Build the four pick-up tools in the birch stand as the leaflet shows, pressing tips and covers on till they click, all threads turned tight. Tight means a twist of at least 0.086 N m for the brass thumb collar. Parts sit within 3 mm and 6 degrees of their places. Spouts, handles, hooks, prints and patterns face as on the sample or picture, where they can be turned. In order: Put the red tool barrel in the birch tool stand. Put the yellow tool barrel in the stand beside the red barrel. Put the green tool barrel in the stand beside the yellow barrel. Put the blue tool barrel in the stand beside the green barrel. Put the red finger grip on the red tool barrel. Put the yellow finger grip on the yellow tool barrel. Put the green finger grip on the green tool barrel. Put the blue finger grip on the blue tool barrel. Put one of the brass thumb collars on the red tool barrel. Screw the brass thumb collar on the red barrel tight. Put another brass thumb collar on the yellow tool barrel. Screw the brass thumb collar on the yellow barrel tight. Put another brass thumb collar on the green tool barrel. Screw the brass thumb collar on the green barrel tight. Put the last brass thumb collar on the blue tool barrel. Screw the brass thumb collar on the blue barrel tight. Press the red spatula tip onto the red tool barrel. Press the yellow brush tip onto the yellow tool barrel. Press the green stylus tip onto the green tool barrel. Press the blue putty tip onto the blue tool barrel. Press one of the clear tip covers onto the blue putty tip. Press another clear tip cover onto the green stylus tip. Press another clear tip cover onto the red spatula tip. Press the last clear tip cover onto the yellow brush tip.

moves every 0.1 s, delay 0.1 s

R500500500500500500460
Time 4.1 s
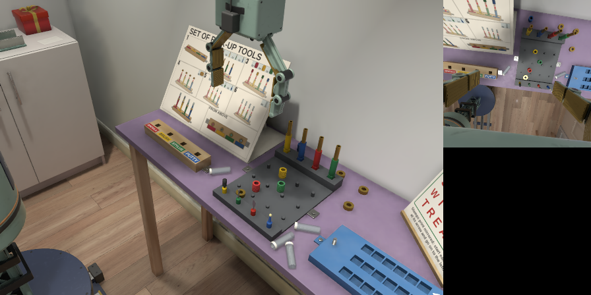C536 R513598432500600500567500425176e426433427

R503498500500501500460
R508495500500503500460
R519498501500507500460
R532506502500512500460
R544516503500516500460
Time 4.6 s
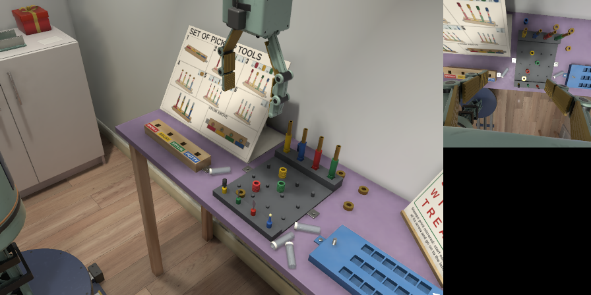C536 R517596432500600500563500422145e428434427

R549521504500518500460
R551523504500519499460
R553524503500519498460
R552524503500519498460
R551524503500518498460
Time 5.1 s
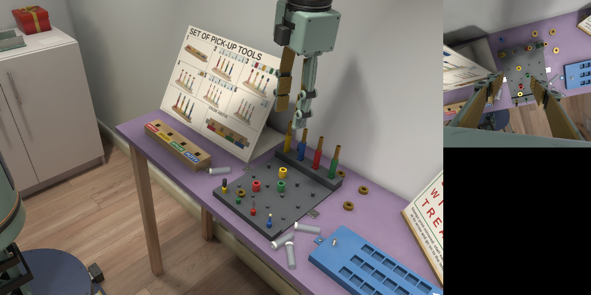C536 R544607434498600500532501405065e447452428

R545522503500516497467
R537521502500513497500
R525517502500509497500
R515514501500506497500
R506509501
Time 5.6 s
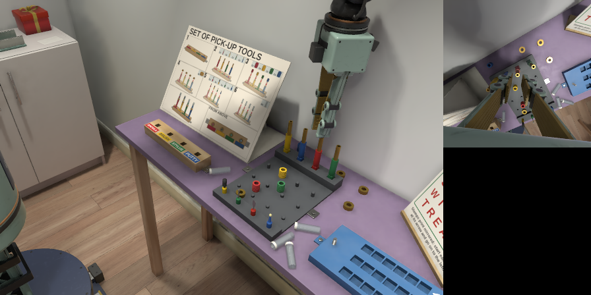C536 R562617435498600500510500400025e463471429

R502504500
hold
hold
R500501500
R500507500
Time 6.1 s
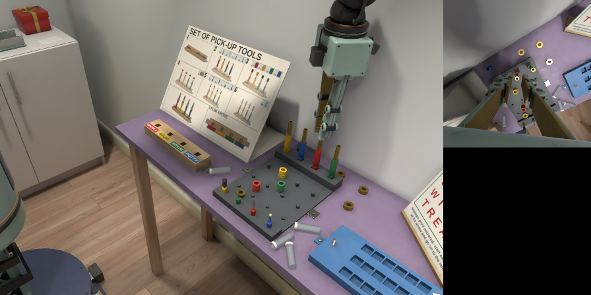C536 R564619435500600500507500400025e464472429

R500513500
R500518500
R500518500
R500515500
R500511500
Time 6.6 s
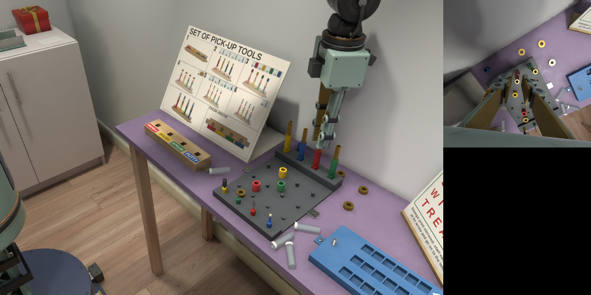C536 R564626435500600500507500400025e466475429

R500505500
hold
hold
R500500500500500500475
hold
hold
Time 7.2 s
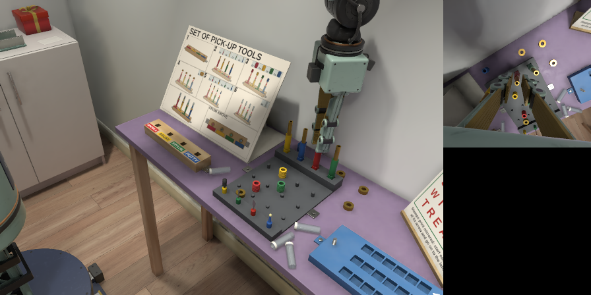C536 R564628435500600500507500400025e467476429

hold
hold
hold
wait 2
R500492500
R499484500
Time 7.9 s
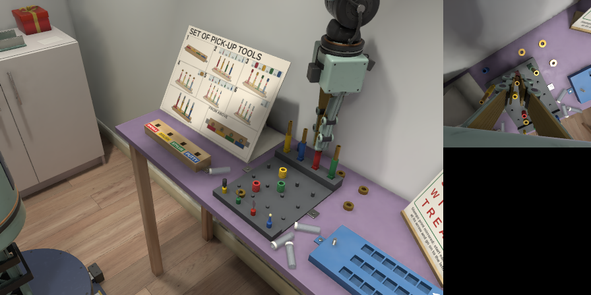C536 R564628435500600500507500400010e467477429

R494476500
R487476500
R472478500
R457482501
R448486505
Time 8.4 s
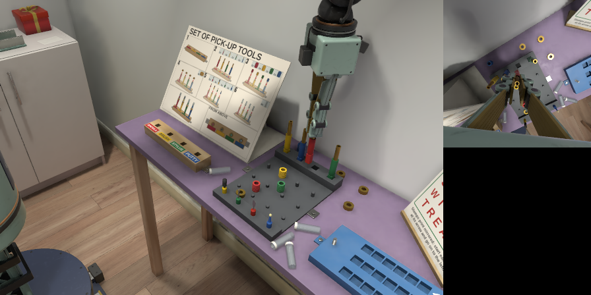C536 R556618435501600500507500400010e460467429

R445490510
R446495515
R446497518
R447498521
R448499523
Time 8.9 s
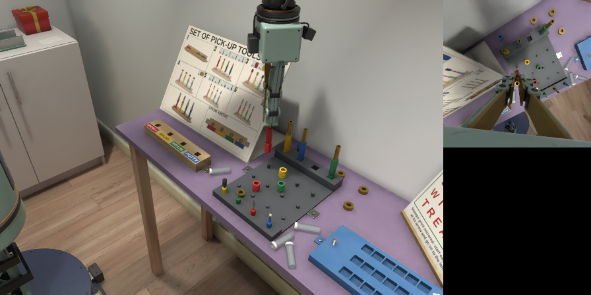C536 R528614441502600500507500400010e443448432

R449500524
R450501525
R450501527
R450501528
R450502528
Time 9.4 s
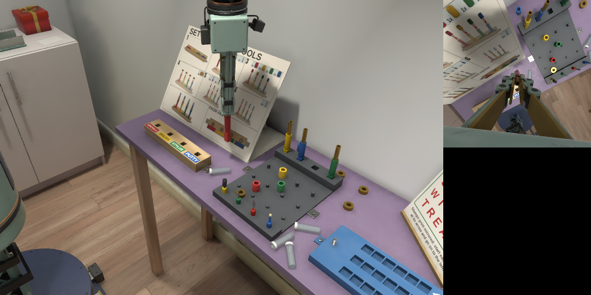C536 R501614454502600499507499400010e430437440

R451503528
R452503529
R451503529
R452503529
R453504529
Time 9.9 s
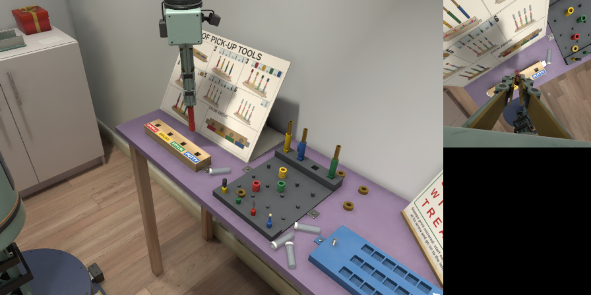C536 R478615468502600499507499400010e417430449

R454504529
R457504528
R464505523
R472507518
R482509512
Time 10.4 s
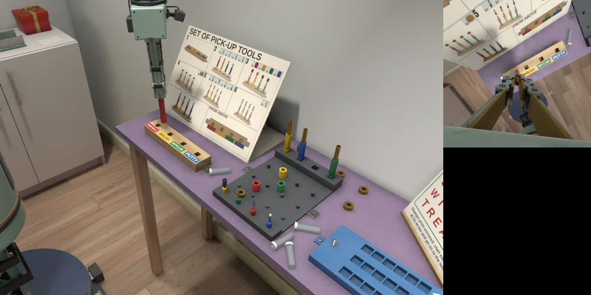C536 R454617482502600499507499400010e407426459

R490509507
R497506503
hold
hold
hold
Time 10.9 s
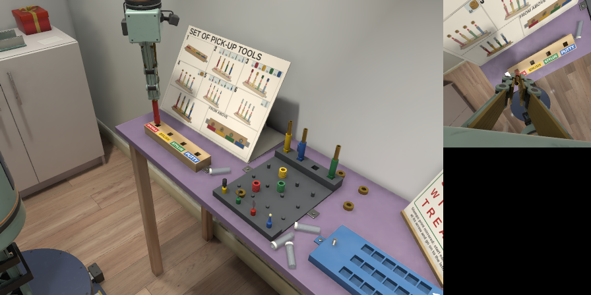C536 R451620485500600500507500400010e408428463

hold
R500505501
R500510501
R501515500
R500517499
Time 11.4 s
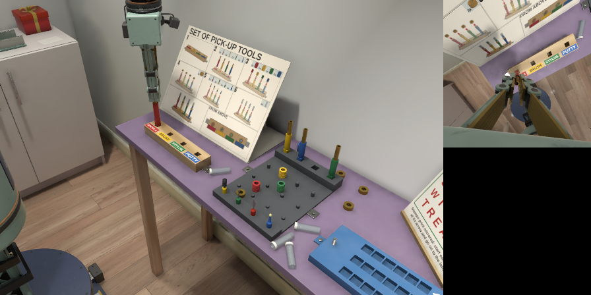C536 R451623485500600500507500400010e409429463

R500516500
R500511500
R499505500
R500502500
hold
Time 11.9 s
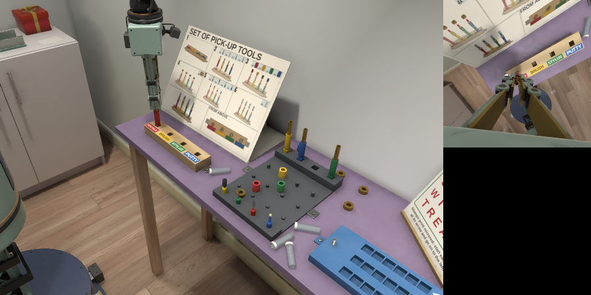C536 R451628485500600500507500400010e415433466

hold
R500500500500500500512
hold
hold
hold
hold
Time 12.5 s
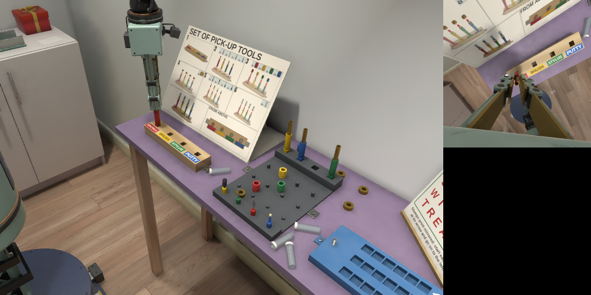C536 R451628485500600500507500400021e415433466

hold
R500496500
R500487500
R502473499
R505459497
R515453493
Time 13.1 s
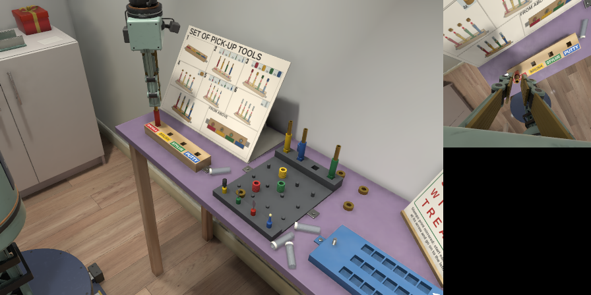C536 R451623485500600500507500400022e410429464

R528456488
R540466484499500501503
R548476480
R552484478
R555491477
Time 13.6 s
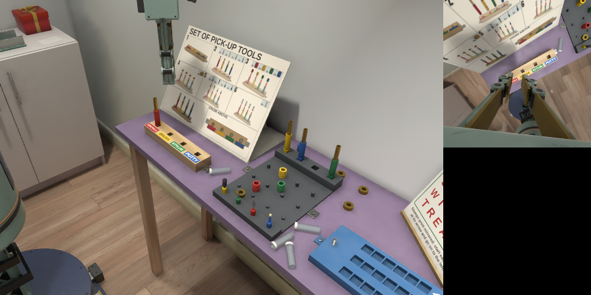C536 R466603479500600500508500400025e403422452

R555496477
R555500476
R555502476
R555503477
R556504477
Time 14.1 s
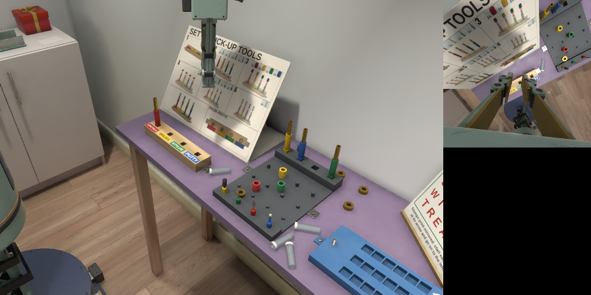C536 R494600467498600500508501400025e417429445

R556504477
R555505478
R556506479
R556508481
R556510483
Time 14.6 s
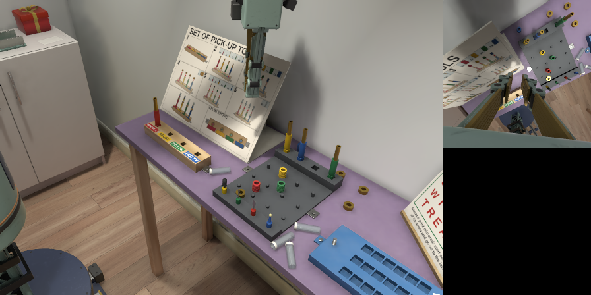C536 R522601455498600500508500400025e435441440

R549514490
R539518499
R527525505
R518531508
R511531507
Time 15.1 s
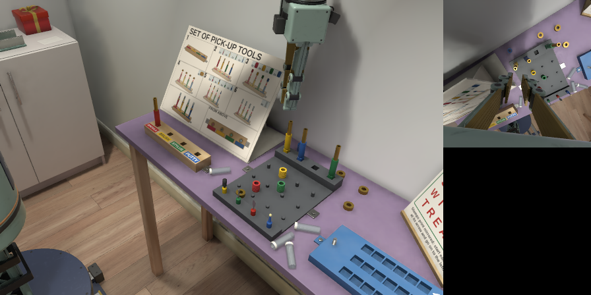C536 R544609452498600500507500400025e450456438

R505524505
R501514502
R500506500
R500501500501500499500
hold
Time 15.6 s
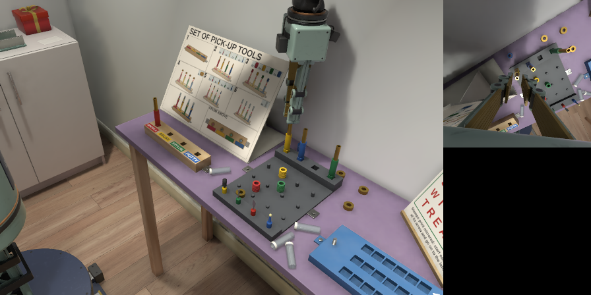C536 R547619454499600499507499400025e455462440

R500500500
R500504500
R500511500
R500517500
R500519500
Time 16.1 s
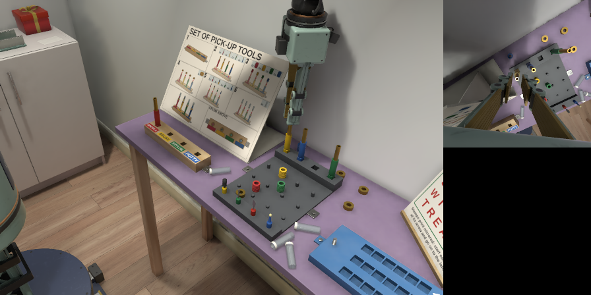C536 R547621454500600500507500400025e456463440

R500517500
R500513500
R500507500
R500503500
hold
